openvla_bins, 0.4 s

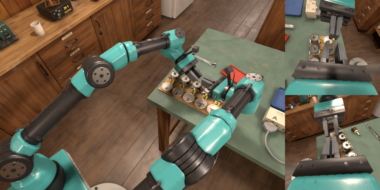R 283 -59 836, -62 -44 65, 75 -57 33, 3. L 252 -83 864, 63 77 -11, -75 56 -34, 18. Camera 1692, -9 -59 -80

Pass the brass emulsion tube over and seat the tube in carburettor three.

128 128 128 128 128 128 0 131 131 128 128 128 128 39
